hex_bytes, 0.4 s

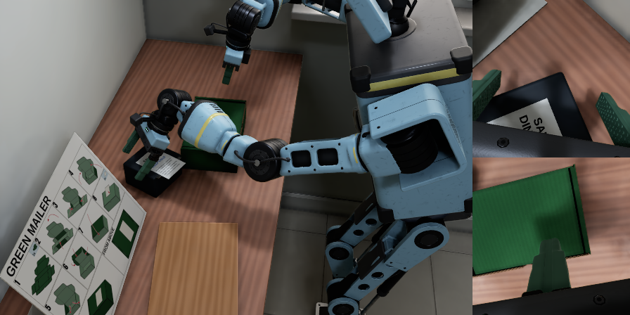R -14 952 1396, -22 97 3, 11 0 99, 0. L -263 1066 1161, -56 79 -26, -40 1 91, 110. Base. Camera 1982, 1 67 74, 100 -2 0

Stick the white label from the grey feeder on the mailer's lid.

800800800800800800FFF88C7BA7717B98328580057FD7FE7FD
